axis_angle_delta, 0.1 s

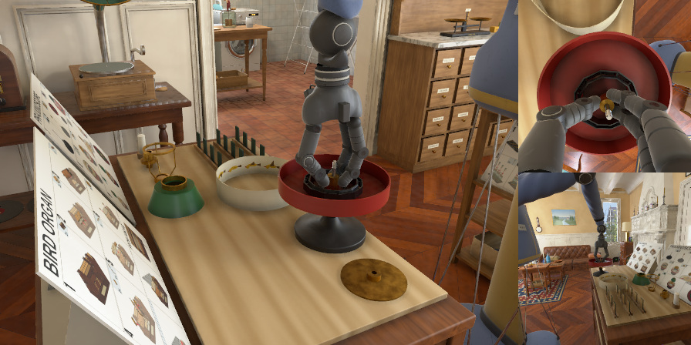R 693 70 140, -6 2 -100, -100 -4 5, 9, tips 0 -17 175, 15 12 176, -15 17 178. Camera 1069 731 493, -30 -86 -42, -94 33 0

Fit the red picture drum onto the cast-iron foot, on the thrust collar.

position: 0.0 -0.1 -2.3; rotation: 0.41 -0.52 0.75 0.2; gripper: 0.0; thumb: 0.0 2.6 -1.4; index: 0.0 -1.6 -0.7; middle: 0.0 -2.8 -1.4
